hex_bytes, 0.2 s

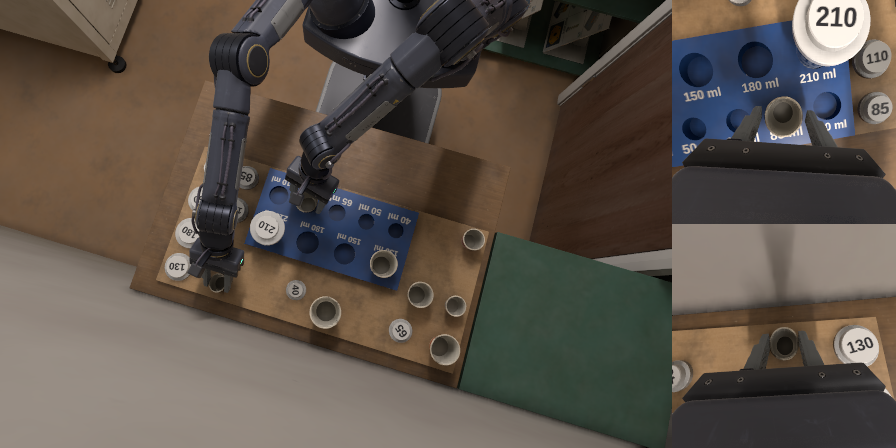R -280 1073 22, -18 79 -59, -96 0 28, 41. L -67 1052 220, -17 94 -29, -85 0 52, 63. Base. Camera 1119, 0 99 15, 100 0 0

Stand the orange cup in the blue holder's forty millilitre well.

7FD7F5801806801807A848187FD7CD8008008006DA800800800
